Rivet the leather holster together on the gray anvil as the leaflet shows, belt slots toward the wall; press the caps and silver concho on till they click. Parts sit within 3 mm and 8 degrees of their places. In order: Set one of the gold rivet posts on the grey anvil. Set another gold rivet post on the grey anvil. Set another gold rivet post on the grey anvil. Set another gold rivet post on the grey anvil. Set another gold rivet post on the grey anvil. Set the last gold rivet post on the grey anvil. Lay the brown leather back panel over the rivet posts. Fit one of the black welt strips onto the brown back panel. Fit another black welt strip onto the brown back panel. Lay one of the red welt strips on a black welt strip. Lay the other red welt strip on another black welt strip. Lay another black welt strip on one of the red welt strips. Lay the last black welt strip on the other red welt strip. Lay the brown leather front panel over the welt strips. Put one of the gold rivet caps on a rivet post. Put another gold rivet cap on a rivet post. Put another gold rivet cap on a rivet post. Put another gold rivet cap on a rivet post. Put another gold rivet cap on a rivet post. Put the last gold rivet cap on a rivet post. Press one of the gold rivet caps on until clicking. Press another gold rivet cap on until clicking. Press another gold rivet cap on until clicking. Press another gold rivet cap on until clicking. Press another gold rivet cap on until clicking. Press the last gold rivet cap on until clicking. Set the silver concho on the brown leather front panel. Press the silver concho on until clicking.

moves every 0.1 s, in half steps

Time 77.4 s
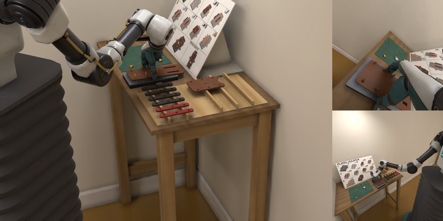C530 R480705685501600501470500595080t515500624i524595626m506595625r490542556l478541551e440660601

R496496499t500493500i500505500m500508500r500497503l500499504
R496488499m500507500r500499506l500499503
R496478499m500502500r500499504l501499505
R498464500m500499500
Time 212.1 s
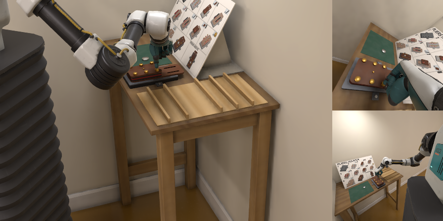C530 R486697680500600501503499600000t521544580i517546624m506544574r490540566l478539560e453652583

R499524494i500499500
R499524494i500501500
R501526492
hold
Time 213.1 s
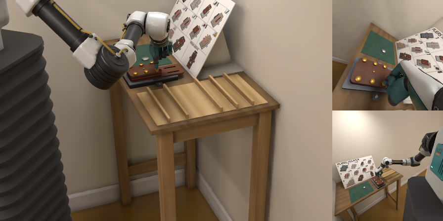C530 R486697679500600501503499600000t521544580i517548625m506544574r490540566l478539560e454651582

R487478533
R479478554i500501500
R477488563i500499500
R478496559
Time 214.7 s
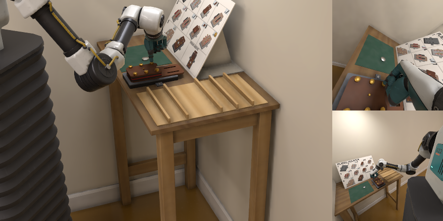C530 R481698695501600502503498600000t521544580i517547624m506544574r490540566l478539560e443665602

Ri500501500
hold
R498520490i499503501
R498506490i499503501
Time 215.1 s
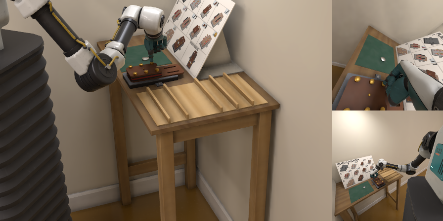C530 R481698695500600502503498600000t521544580i517547624m506544574r490540566l478539560e443665602

R498490490
R499476494
R498468498i500499500
R496474501
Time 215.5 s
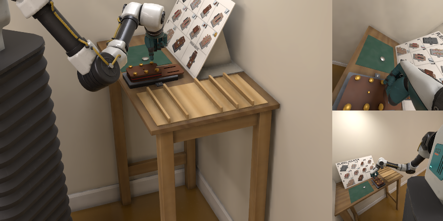C530 R482695693500600500504500600000t521544580i517548625m506544574r490540566l478539560e444664601

hold
hold
hold
hold
Rt500500502i500502501
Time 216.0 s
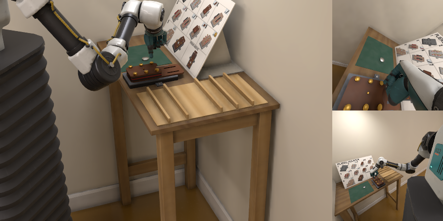C530 R481693693500600500503500600000t521544580i517549625m506544574r490540566l478539560e445663601

Rt499498518i498517504
Rt496481538i497537503
Rt495458540i498548499
Rt495449523i500539495l501500500
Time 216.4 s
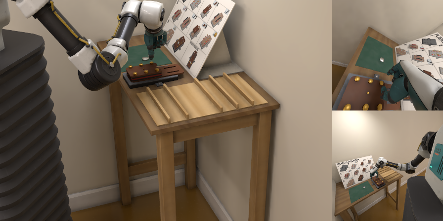C530 R481693693500600500503500600038t517515624i514592627m506544574r490540566l478539560e445663601

Rt498464505
Rt499482498
hold
hold
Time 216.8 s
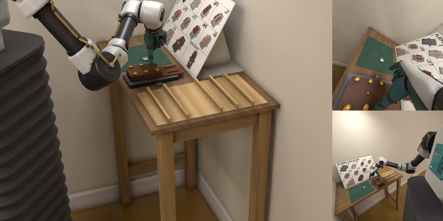C530 R481693693500600500503500600071t515488623i515606623m506544574r490540566l479539560e445663601

R496496511500502500500t500504501i500492502
R492496524500506500500t500515501i500482497
R488498545500510500500t500515500i500483496
R485500564500512498500t500511496i500486488
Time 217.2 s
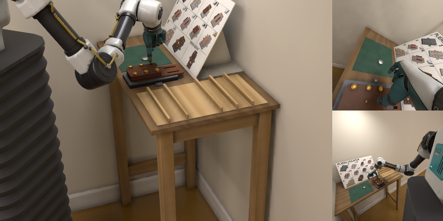C530 R480693699500600500508500600047t515503624i515586621m506544574r490540566l479539560e442666608

R481498587500516498500t500509491i501488486
R477498601500520500500t500511484i501489489
R474500608500522500500t501511486i502491495
R474506604500522498500t501511491i501498499
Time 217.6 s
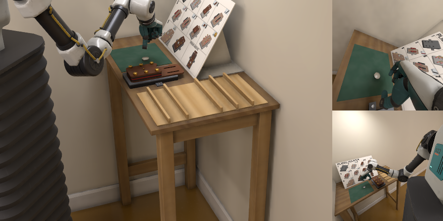C530 R476694719499600500521500598026t516517608i517572608m506544574r490540566l479539560e430668631

R481524574500518498500t499500500i500498499
R487542543500514498500t500502499i500495499m500500497r500501498l500501498
R495544515t501503499i500497500m501500500r499500500l500501500
R498532502t501505498m500500501r500500501
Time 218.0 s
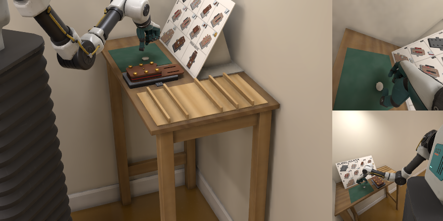C530 R475702727500600499529501596020t517521607i517569607m506544573r490540565l478539559e423667642

hold
R498502498i500498499m500500499r500500499l500500499
Rt500501500i500501500m500499500r499500500l500499500
Ri500499500m500500499r500500499l500500499
Ri500501500m500500501r500500501l501500500
Ri500501500
hold
R497496496
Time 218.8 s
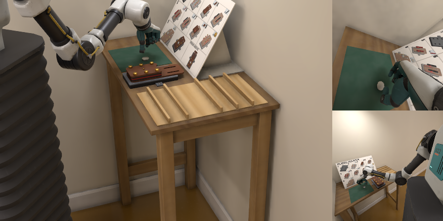C530 R475703727500600500529500596018t517524606i517570607m506543574r490540566l479539559e422667641

hold
hold
hold
R497508496
R497522494
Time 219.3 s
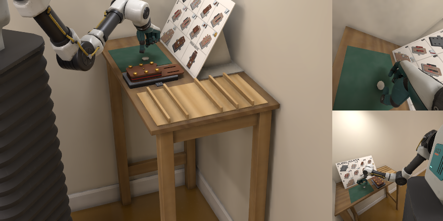C530 R475704727500600500529500596018t517524606i517570607m506544574r490540566l479539559e422667641

R497534494
R497534496
R498528498
R498520498
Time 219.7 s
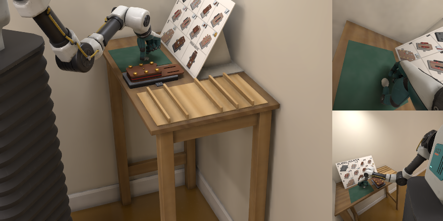C530 R475711726500600500529500596018t517524606i517570607m506544574r490540566l479539559e422668640

hold
hold
hold
R498498500t501505500i501495500
hold
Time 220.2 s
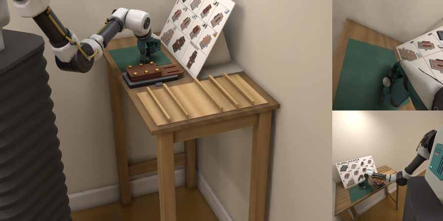C530 R475712726500600500529500596017t517525606i517569607m506544574r490540566l479539559e422668640

Ri500495500
Ri500495500
R496498499t500498500i500499500
Rt499500499i500498499m500500498r500500498l500500499
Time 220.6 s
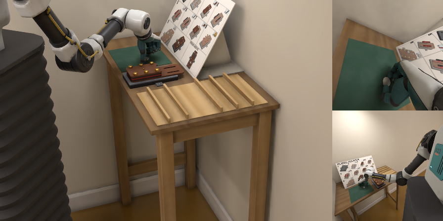C530 R475712726500600500529500596012t518527606i517565608m506543574r490540566l479539559e422668640

Rm500500497r500500497l500500497
R498496498t500503499i501497499m500500497r500500497
R498492498m500500497r500500497l500500497
R498484498m500500497r500500497
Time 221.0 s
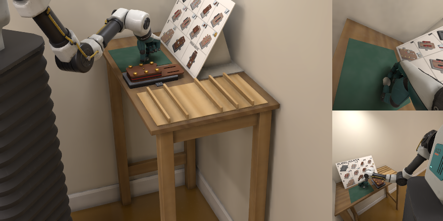C530 R475712726500600500529500596012t517527606i518565608m506544571r490540563l479539556e421668640

R498472500i500496499m500500497l500501498
R498460500t500502500i500497500m500500497r500501498
R498446498500502500500t500502500i500498500l500501499
R497448496500504500500t500504501i500496501m500500507r500500506l501499505
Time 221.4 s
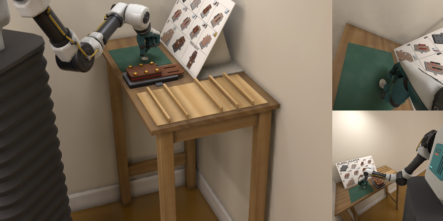C530 R475706726500600500529500596006t517530606i518560607m506544567r490541560l478540554e422668640

R498468498t500504501i500496501
Rt500504501i500496501
Rt500503500i501495500
R498496498t500503500i501495500
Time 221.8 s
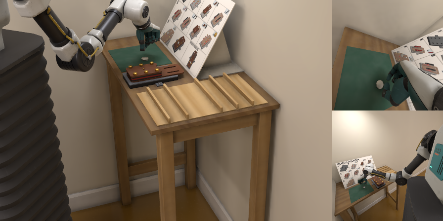C530 R475702726500600500531500595000t517535607i519556608m506543574r490540566l479539559e422668640

Rt500499500i500497500
R498496498t500501499i500498499m500500499r500500499
R496504499500504500500t500499499i500501499
R496512499500508500500t500494501i499508500
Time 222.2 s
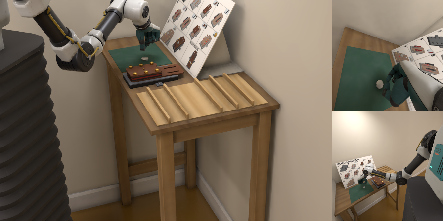C530 R475702726500600500531500595000t517536606i519552607m506543574r490540566l479539559e422668640

R494520499500510500500t500489501i498515500
R496520501500510498500t499490500i498515500m500500501r500500501
R498514500
hold
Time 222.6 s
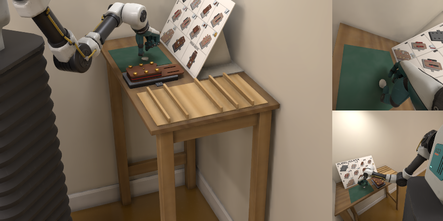C530 R474706726500600499537500593016t517525606i517569607m506543574r490540566l479539559e420668640

R498498498t500499500
hold
hold
R498504498
R498514498
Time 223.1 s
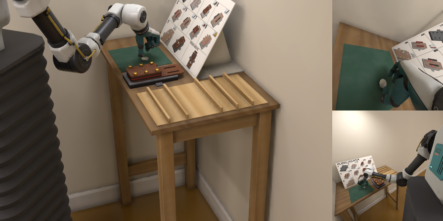C530 R474707726500600500537500593017t517524606i517570608m506544575r490540566l479539559e420669640

R496520499
R496520501502502502500
R498516500
R498510500
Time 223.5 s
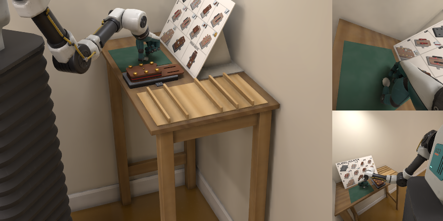C530 R474712726499600500538500593017t517524606i517570608m506544575r490540566l479539559e419669640

R498504498
hold
hold
hold
Rt501505500i501495500
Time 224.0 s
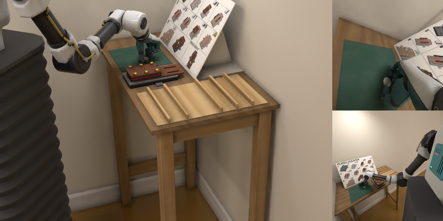C530 R474713726499600500538500593017t517524606i517570607m506544575r490540566l479539559e419669639

R498498500
Ri500495500
Rt500501500i500495500
Rt499499499i500498499m500500499r500500499
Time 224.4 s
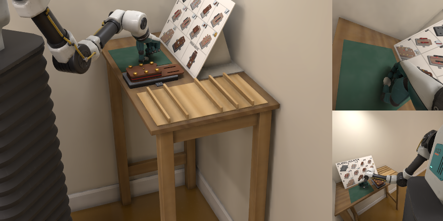C530 R474713726499600500538500593012t518527607i517565608m506544575r490540566l479539559e419669640

Rt500502498i501497498m500500497r500500497l500500498
hold
Rt500504499i500496499m500500497r500500497l500500497
Rm500500497r500500497
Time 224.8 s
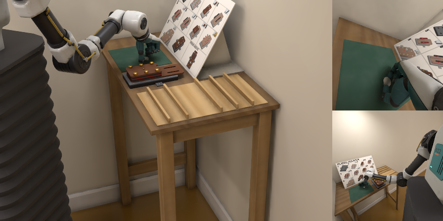C530 R474713726499600500538500593012t518528606i517565608m507544571r490540563l479539557e419669640

Rm500500497r500500497l501501498
Ri501495498m500500497r500500497l501501498
R498496498
R498492498m500500497r500501498l500500498
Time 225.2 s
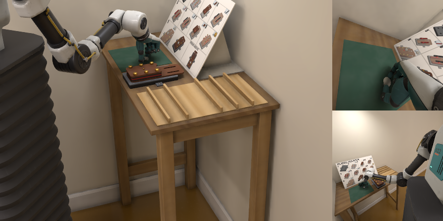C530 R474713726499600500538500593012t518528607i517565608m507544567r490540560l479540554e419669640

R498480498
R498466498
R498452498m500501499r499501499l500501499
R498438498500502498500
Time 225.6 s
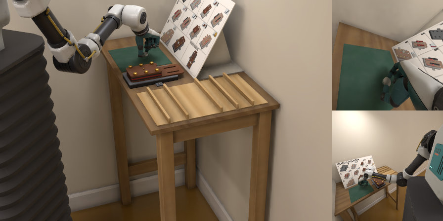C530 R474706726500600500538500592012t518528607i518565608m507544565r490541558l479541553e419669640

R497436484500510500500
R497448462500524500500
R497466438500536500500
R497484425500540500500
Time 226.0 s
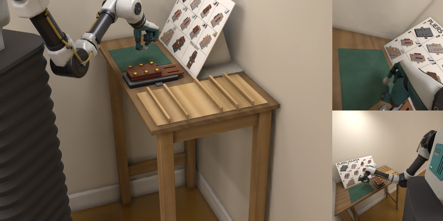C530 R474697718500600501554499584012t518528607i518565608m507545565r490541558l478541552e418671636

R498494421498540500500
R500498421498538500500
R500498421498538500500
R498498421500540500500
